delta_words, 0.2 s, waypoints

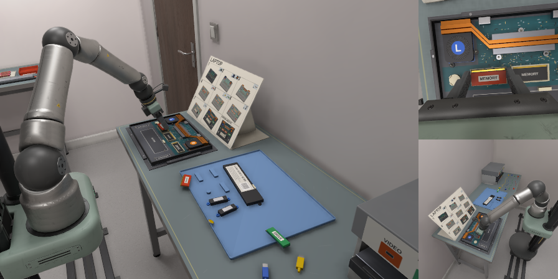R -235 608 1249, 32 93 16, 44 0 -90, 67. Base. Camera 648, -2 49 87, 100 5 0

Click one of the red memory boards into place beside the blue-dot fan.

R down 5 close 9 B500500500
